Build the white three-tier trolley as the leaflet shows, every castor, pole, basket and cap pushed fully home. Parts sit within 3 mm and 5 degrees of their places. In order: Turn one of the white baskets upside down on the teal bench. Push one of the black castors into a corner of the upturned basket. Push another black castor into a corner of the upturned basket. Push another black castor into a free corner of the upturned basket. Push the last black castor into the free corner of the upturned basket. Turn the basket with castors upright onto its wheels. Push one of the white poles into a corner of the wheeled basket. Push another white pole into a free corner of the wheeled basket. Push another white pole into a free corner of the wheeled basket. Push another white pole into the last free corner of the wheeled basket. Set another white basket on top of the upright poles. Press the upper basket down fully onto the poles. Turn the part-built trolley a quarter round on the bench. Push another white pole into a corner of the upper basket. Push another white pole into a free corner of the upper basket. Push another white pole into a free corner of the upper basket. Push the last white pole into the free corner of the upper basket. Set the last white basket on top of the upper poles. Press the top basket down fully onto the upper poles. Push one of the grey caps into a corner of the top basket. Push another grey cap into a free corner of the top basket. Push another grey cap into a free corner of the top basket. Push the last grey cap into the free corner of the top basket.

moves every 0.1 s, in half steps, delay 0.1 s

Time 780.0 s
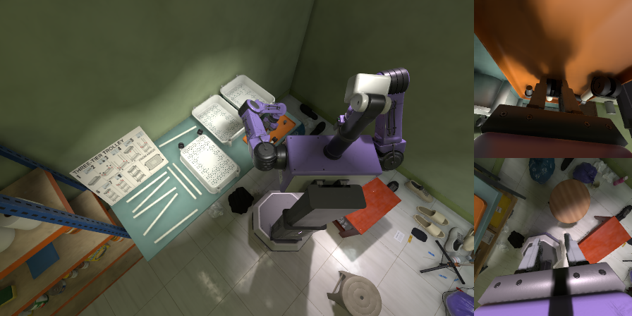C564 R648774434500598518600500499044e633643396 L536809443460584463568500427026e509711420

hold
L500496500
L500486500
L500464500
L500438500
L497418498502496504500e471444499
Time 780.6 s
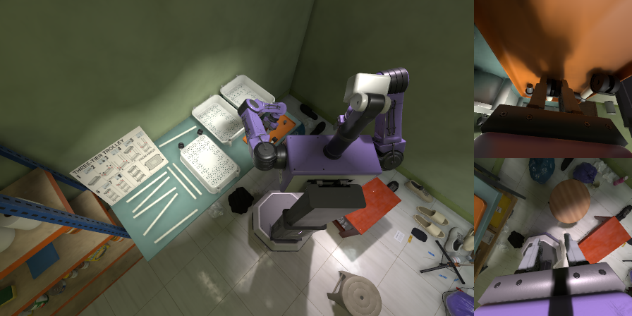C564 R648775434500598518600500499044e633643396 L536807443460584463568500427026e509710420

L491410496504492508500
L478416489508484513500
L466430486512476518500
L455446478515468523500
L446458472518462527500
